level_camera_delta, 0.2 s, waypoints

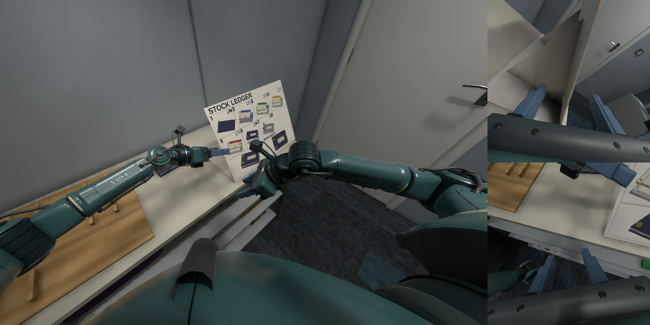R 2 401 298, -61 77 20, 31 0 95, 44. L -87 395 461, 80 30 52, 60 -49 -63, 73. Base. Camera 522, 0 70 71, 100 0 0

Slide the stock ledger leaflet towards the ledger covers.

L515500513500500501460 B500500500
